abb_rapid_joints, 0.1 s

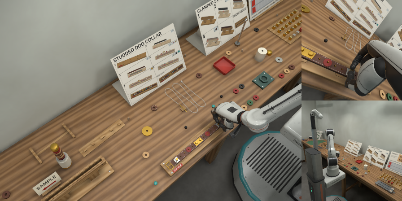R joints -62 20 120 -76 52 106, 420 399 41, 7 -1 -100, 99 -15 7, 0, tips 26 51 155, 26 79 157, 9 64 89, -14 61 79, -32 60 72. Torso joints 513. Base. Camera 147 1127 1361, 40 -36 -85, -67 -74 0
MoveAbsJ [-62.5,19.8,120.2,-76.0,51.7,106.1], vmax, fine, tool0;
g_MoveTo 0.0;
Set_thumb [26.0,51.5,154.7];
Set_index [25.9,79.0,157.0];
Set_middle [9.0,64.0,88.7];
Set_ring [-14.4,61.0,79.3];
Set_little [-31.8,59.9,71.9];
Set_torso [512.5];
Set_base [0.0,0.0,0.0];

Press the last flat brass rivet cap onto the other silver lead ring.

MoveAbsJ [-62.1,20.8,120.4,-77.2,50.8,108.0], vmax, fine, tool0;
g_MoveTo 0.6;
Set_thumb [26.6,58.5,150.9];
Set_index [27.6,72.9,154.0];
Set_middle [9.0,64.1,88.6];
Set_ring [-14.8,61.0,79.4];
Set_little [-31.0,59.4,72.4];
Set_base [-0.1,0.0,0.0];
